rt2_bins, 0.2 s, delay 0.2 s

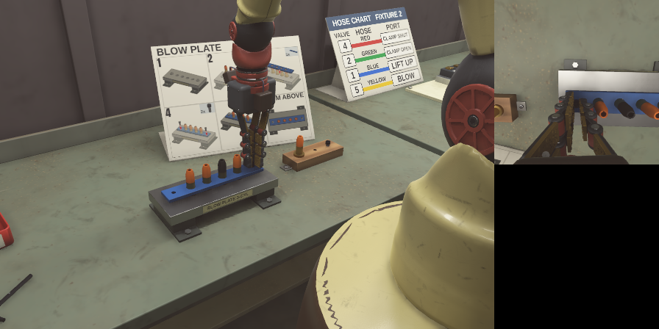R 508 -291 949, 0 -1 -100, 28 96 -1, 8. Base. Camera 34 384 1392, 51 -71 -49, -81 -58 0

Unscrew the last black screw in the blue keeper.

0 128 128 128 129 129 213 254 128 128 128
